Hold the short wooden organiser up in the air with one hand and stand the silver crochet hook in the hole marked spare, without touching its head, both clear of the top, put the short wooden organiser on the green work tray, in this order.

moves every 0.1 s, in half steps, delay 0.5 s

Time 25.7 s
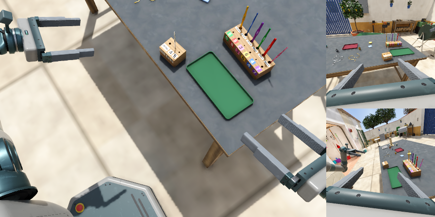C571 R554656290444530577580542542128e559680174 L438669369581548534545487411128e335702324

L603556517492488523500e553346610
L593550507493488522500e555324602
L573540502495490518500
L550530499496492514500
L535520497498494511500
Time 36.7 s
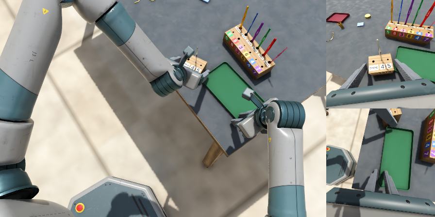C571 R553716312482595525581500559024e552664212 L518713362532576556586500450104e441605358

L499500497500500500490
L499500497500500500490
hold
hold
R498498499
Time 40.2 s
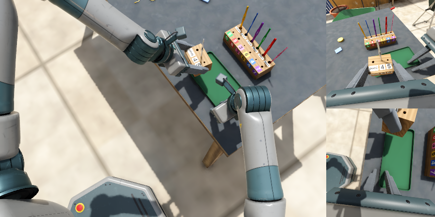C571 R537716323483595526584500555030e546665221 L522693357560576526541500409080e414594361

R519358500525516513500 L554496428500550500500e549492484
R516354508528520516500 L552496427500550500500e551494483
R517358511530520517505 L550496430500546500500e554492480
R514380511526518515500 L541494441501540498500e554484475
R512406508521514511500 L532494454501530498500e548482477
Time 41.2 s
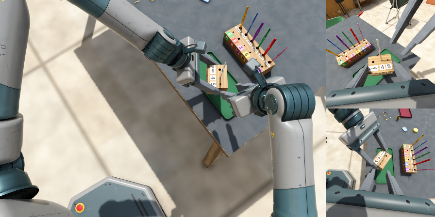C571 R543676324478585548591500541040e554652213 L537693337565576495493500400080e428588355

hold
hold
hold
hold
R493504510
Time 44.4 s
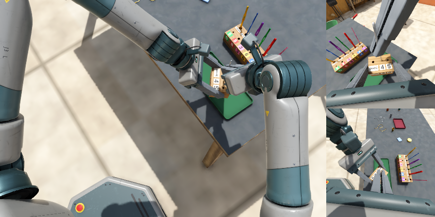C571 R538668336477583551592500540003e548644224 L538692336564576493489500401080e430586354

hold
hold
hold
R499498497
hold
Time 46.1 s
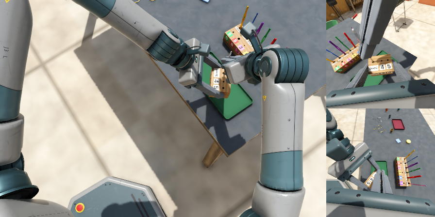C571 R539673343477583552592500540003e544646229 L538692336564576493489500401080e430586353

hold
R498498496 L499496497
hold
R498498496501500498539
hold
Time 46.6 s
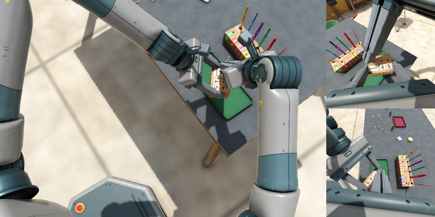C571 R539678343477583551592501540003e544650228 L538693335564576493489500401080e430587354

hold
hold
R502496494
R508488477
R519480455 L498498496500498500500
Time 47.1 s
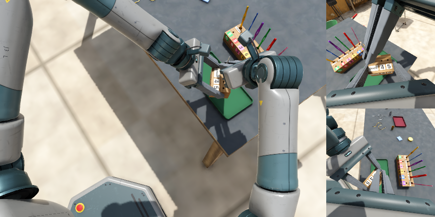C571 R539678343477583551592500540042e544650228 L539692336564576493489500401080e430587354

R532470428 L500504500500492500500
R544462407 L501510506500484500500
R553460389 L502518511501472498500
R558458380 L502524518499462497500
R562460374 L504526524499456497500
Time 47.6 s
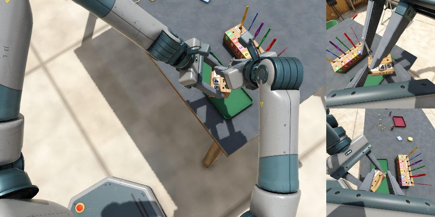C571 R540677341477583552592500540042e545650226 L539693336564576493489500401080e430587354

R566460371e545502408 L504526527499454497500
R566462371 L504528527501452498500
R564464379 L503528525501452498500
R553470399 L503528525501452498500
R541478422 L501530524501452498500
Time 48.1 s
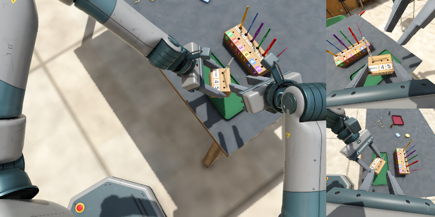C571 R550670321478582552592500540042e556650209 L539697338565576505507500400080e428599361

R523484450 L501536524501454498500e563522484
L500542522501460498500e569508473
L500542514501472498500e563498472
L497538508e552496474
R499498497 L496524502500492500500e531498485
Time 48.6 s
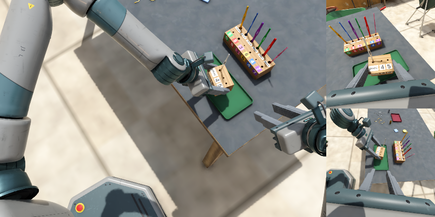C571 R561664300477582552592500540042e563650192 L540703344560576525538500408080e435608362

L497512501500498500536
hold
hold
hold
hold
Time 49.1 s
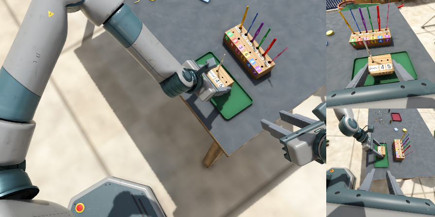C571 R563663296477583552592500540042e563650189 L540711347555575536555500417080e445608358

L498498496
hold
hold
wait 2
L489478491498500503500
L478458483496500507500
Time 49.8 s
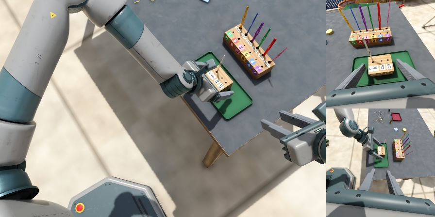C571 R563663297477583552592500540042e563650189 L540712347555575536555500417116e445608358

L466432476495500511500
L456412469494500513500
L451396466493500515500e453420484
L449384465490500515500e440426490
L451378466490500515500e437428488
L452378467490500515500e441428481
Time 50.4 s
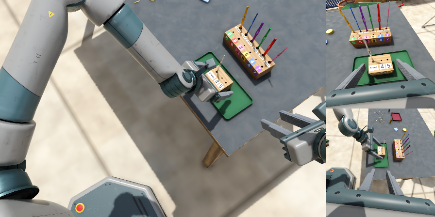C571 R563663297477583552592500540042e563650189 L538708346554577535555500416116e443604357

L460394470491500513500e453440481
L469418475493500510500e463466491
L479448484496500507500e479486499
hold
hold
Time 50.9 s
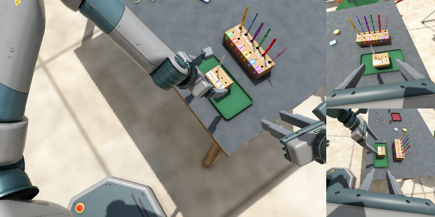C571 R563663297477583552592500540042e563650189 L529688340546583531555500416116e432588354

hold
hold
hold
hold
hold
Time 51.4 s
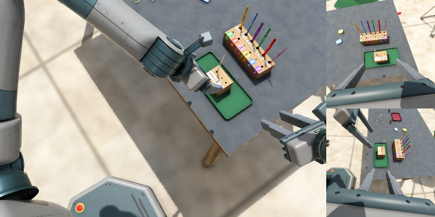C571 R563663297477583552592500540042e563650189 L524675336542587528555500416116e426583353

hold
hold
hold
hold
hold
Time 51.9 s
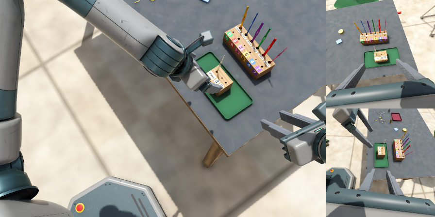C571 R563663297477583552592500540042e563650189 L524675336542587528555500416116e426583353

hold
hold
hold
hold
hold
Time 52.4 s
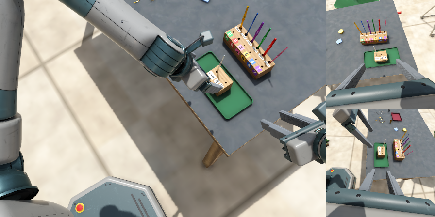C571 R563663297477583552592500540042e563650189 L524675337542587528555500416116e426583353

done
